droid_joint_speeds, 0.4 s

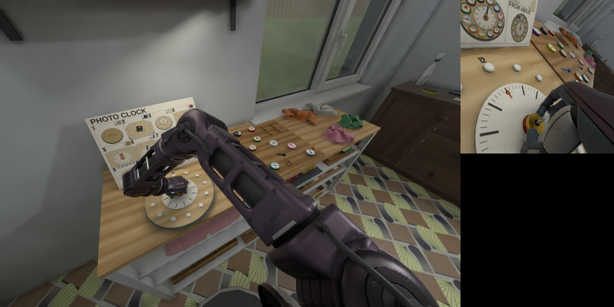R joints 100 -4 -137 77 93 -81 151, 521 -42 34, 1 -4 -100, 27 -96 4, 12, tips 15 23 90, 15 55 93, 5 38 52, -9 36 47, -18 35 43. Torso joints 608. Base. Camera 124 -42 556, 64 -37 -67, -50 -87 0

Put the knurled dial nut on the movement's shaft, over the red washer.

[0.17, 0.33, -0.02, 0.79, -0.99, 0.44, -0.42, 0.75, -0.001, -0.035, 0.009, -0.004, 0.043, 0.009, 0.000, -0.003, 0.003, 0.000, -0.003, 0.003, -0.001, -0.003, 0.003, -0.003, 0.000, 0.000, 0.000]
